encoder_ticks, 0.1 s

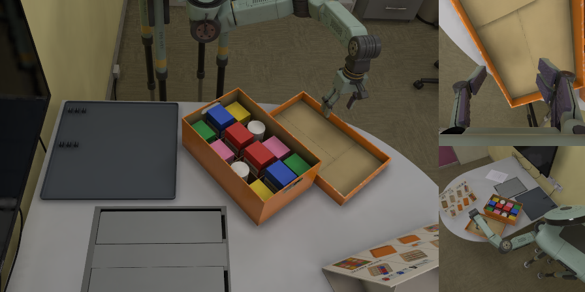R joints -74 108 83 81 73 99 -6, 707 291 158, 0 -1 -100, -6 -100 1, 81. Torso joints 554. Base. Camera 1389 -469 1098, -55 28 -79, 37 93 6
1204,3271,2989,2973,2879,3180,1974,81,554,0,0,2048

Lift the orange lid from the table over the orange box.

1189,3271,3007,2941,2889,3170,1913,80,554,0,0,2048
